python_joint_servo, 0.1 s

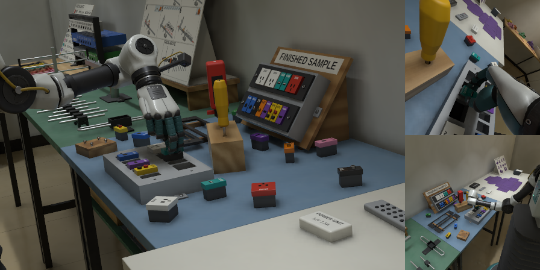R joints 24 3 69 -33 -104 105, 450 -364 70, 1 -1 -100, -37 -93 0, 17, tips 16 30 124, 24 62 125, 6 63 125, -10 42 56, -22 42 51. Torso joints 443. Base. Camera -455 -1461 455, 65 72 -25, 72 -69 -10
arm.servo_j([0.412, 0.058, 1.210, -0.575, -1.813, 1.838])
arm.gripper.move(0.017)
arm.move_thumb(0.016, 0.030, 0.124)
arm.move_index(0.024, 0.062, 0.125)
arm.move_middle(0.006, 0.063, 0.125)
arm.move_ring(-0.010, 0.042, 0.056)
arm.move_little(-0.022, 0.042, 0.051)
torso.move(0.443)
base.move(0.000, 0.000, 0.000)

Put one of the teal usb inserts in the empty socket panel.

arm.servo_j([0.408, 0.054, 1.168, -0.572, -1.776, 1.864])
arm.gripper.move(0.003)
arm.move_thumb(0.017, 0.047, 0.119)
arm.move_index(0.023, 0.053, 0.123)
arm.move_middle(0.006, 0.055, 0.122)
arm.move_ring(-0.010, 0.043, 0.056)
arm.move_little(-0.021, 0.042, 0.051)
